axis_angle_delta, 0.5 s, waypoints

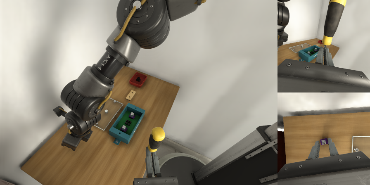R 609 -190 770, 34 -15 -93, -39 -92 0, 28. L 349 -67 894, -8 -100 -1, -100 8 0, 5. Camera 450 83 1326, -17 -66 -73, -98 15 10

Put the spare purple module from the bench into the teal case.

right position: 0.2 -0.2 -0.2; rotation: -0.12 -0.28 0.95 0.9; gripper: 0.0
left position: 0.0 0.0 0.0; gripper: 0.0
